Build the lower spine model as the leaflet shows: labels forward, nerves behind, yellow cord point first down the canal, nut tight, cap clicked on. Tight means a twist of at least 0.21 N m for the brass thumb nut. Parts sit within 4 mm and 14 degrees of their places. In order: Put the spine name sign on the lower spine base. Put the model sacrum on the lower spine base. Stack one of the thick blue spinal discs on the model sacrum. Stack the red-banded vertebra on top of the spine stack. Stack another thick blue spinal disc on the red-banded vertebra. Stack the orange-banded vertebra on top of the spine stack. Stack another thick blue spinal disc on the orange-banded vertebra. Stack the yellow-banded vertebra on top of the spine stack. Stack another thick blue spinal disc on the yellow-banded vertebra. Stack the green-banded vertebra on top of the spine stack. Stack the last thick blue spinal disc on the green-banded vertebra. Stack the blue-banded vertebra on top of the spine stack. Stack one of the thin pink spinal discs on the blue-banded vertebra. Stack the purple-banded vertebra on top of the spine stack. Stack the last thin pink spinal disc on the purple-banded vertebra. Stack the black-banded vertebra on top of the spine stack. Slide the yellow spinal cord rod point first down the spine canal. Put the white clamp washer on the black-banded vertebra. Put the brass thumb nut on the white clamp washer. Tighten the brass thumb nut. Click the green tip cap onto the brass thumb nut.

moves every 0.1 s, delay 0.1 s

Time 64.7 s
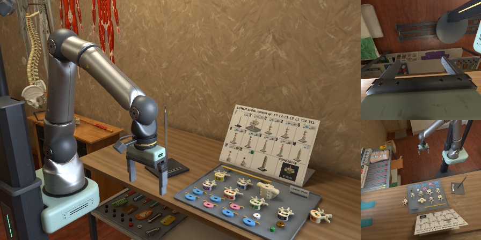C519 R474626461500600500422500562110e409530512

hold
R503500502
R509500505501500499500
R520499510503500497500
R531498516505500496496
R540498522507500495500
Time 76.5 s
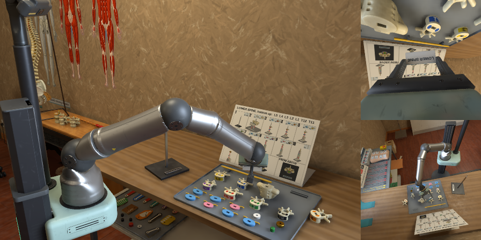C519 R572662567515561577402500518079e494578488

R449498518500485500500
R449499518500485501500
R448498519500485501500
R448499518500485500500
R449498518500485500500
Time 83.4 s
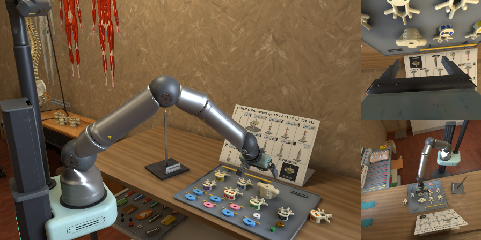C519 R585661548545576548428499569110e488564501

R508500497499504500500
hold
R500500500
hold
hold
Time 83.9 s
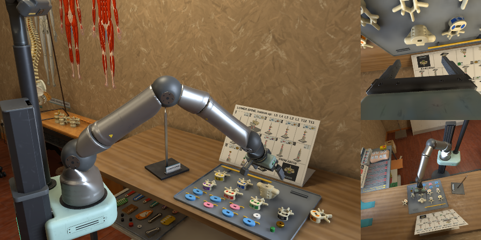C519 R588661547547576544431500573110e488565503

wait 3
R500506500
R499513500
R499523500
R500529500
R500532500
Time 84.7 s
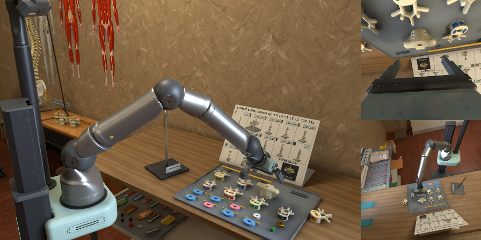C519 R588666547547576544431500573110e490568501

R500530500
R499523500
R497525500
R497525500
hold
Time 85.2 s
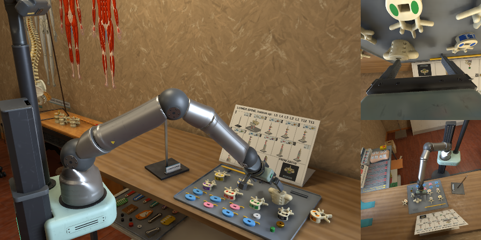C519 R588675547551575542431506572109e494574496

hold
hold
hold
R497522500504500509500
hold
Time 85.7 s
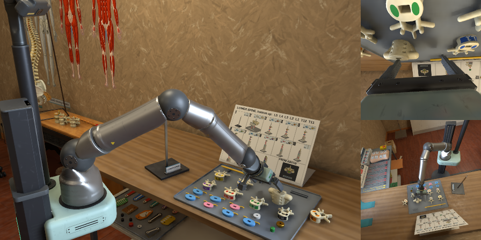C519 R588675547553574542431508572109e494574496

hold
R498517500
R498509500
R497495500
R498479500e492485514
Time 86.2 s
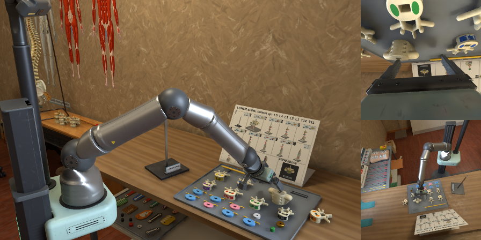C519 R588675547550576542431505572110e493573497

R499464501e487478515
R499462501
R500473500
R501483500
R500493500
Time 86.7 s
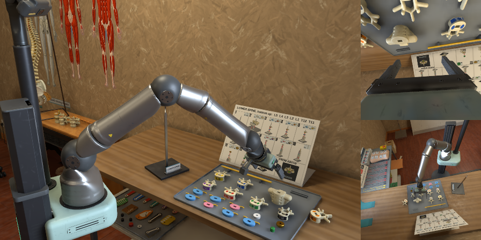C519 R588660547547577544431500573110e488564503

hold
hold
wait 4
R500501501
hold
hold
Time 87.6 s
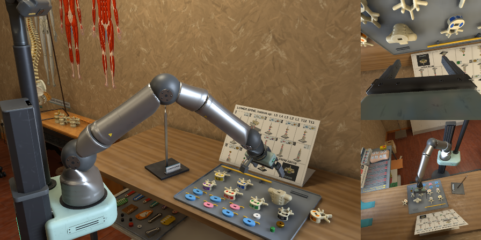C519 R588659547547577544431500573110e487563504

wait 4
R504502495
R509505488
R515510480500499500500
R519513476
R517512479500499500500
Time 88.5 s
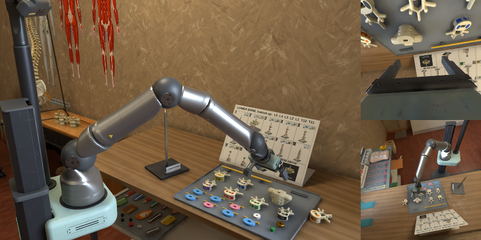C519 R591661542546577544431500572110e490567502

R511508487
R505504493
hold
hold
hold
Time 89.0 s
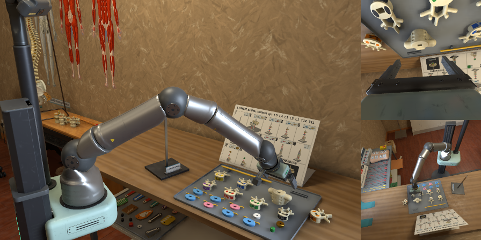C519 R597665536546577545430500571110e493573499

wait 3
R501504500
R501510500
R500518500500499500500
R500523500
R500526500
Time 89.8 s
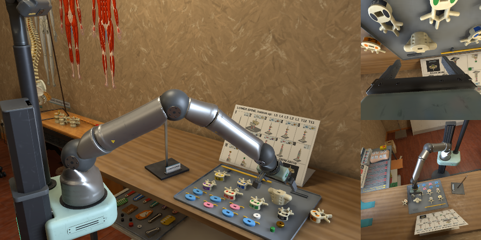C519 R597669536546577545430500571110e495575498

R500525500
R500519500
R500512500
R500506500
hold
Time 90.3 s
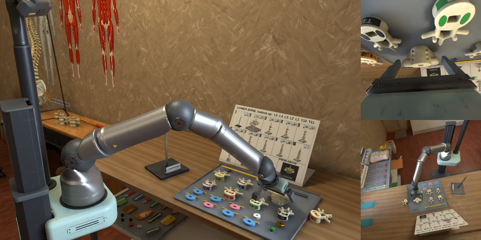C519 R597680536545577545429500571110e498582496

hold
hold
R500500500500499500484
hold
hold
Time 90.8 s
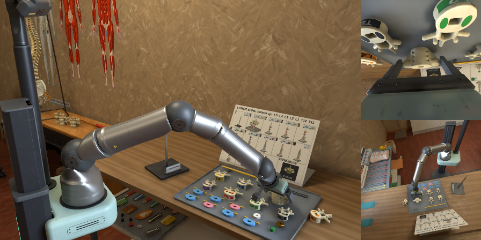C519 R597681536545577546429500570100e498583495

hold
R500500500500500500492
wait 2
R500493500
R500485500
R499473501
R497464502500499500500
R490460506500496500500e486473507
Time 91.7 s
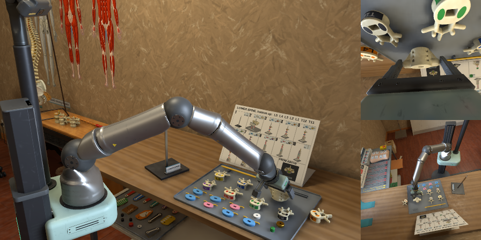C519 R596672536545577546429500570100e495576497

R483462511500493500500e484472505
R473465518500489500500e482472501
R464468523500485500500e480473499
R460469526501483500500e479474500
R460470527501483501500e480476501
